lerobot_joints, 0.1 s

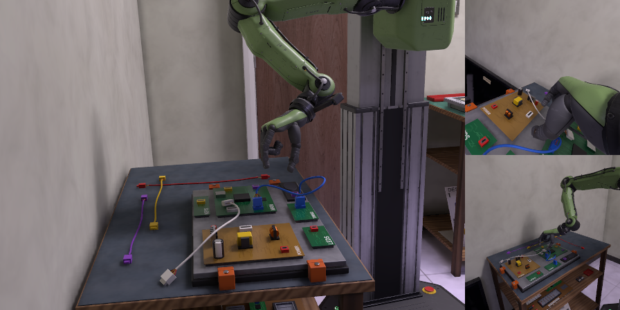R joints -52 87 123 -82 155, 335 -520 938, 37 -23 -90, 13 -95 29, 30, tips 15 16 124, 15 78 125, 7 44 74, -10 40 66. Torso joints 766. Base. Camera 1373 -862 1271, -94 22 -27, 24 97 -5
{"j1.pos": -51.9, "j2.pos": 86.9, "j3.pos": 122.9, "j4.pos": -81.6, "j5.pos": 155.0, "grip.pos": 31, "thumb_x.pos": 14.9, "thumb_y.pos": 15.8, "thumb_z.pos": 124.2, "index_x.pos": 15.0, "index_y.pos": 77.5, "index_z.pos": 125.3, "middle_x.pos": 6.6, "middle_y.pos": 43.8, "middle_z.pos": 74.0, "ring_x.pos": -9.9, "ring_y.pos": 40.0, "ring_z.pos": 65.8, "t1.pos": 766.0, "forward.pos": 0.0, "left.pos": 0.0, "turn_left.pos": 0.0}

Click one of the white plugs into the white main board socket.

{"j1.pos": -49.9, "j2.pos": 84.6, "j3.pos": 121.7, "j4.pos": -82.8, "j5.pos": 150.3, "grip.pos": 27, "thumb_x.pos": 14.9, "thumb_y.pos": 19.3, "thumb_z.pos": 124.3, "index_x.pos": 15.0, "index_y.pos": 74.0, "index_z.pos": 125.3, "middle_x.pos": 6.6, "middle_y.pos": 43.8, "middle_z.pos": 74.1, "ring_x.pos": -9.5, "ring_y.pos": 40.7, "ring_z.pos": 65.0, "t1.pos": 766.0, "forward.pos": 0.0, "left.pos": 0.0, "turn_left.pos": 0.0}
